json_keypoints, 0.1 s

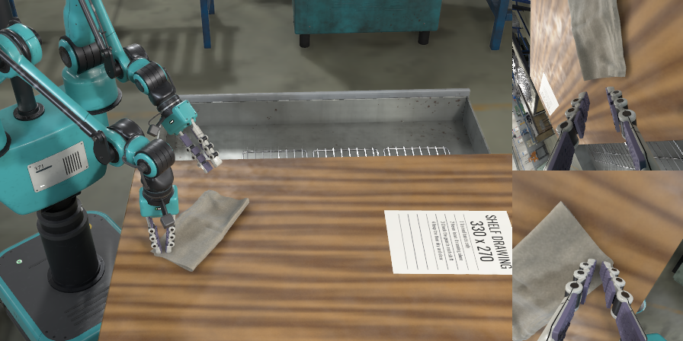R 674 -1 168, -2 -4 -100, -54 -84 4, 17. L 564 222 231, 70 14 -70, -65 -28 -71, 30. Camera 1751 -562 1356, -61 48 -63, 64 77 -3
{"right": {"points": [676.4, 3.3, 287.7, 683.9, 14.5, 167.0, 663.9, -16.9, 168.6]}, "left": {"points": [479.1, 205.4, 314.7, 547.5, 214.8, 213.5, 579.7, 228.5, 248.7]}}

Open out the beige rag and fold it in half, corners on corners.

{"right": {"points": [674.1, -1.3, 285.5, 683.0, 12.2, 164.7, 659.8, -24.0, 166.6]}, "left": {"points": [479.5, 205.2, 314.5, 547.9, 214.7, 213.3, 580.1, 228.3, 248.6]}}
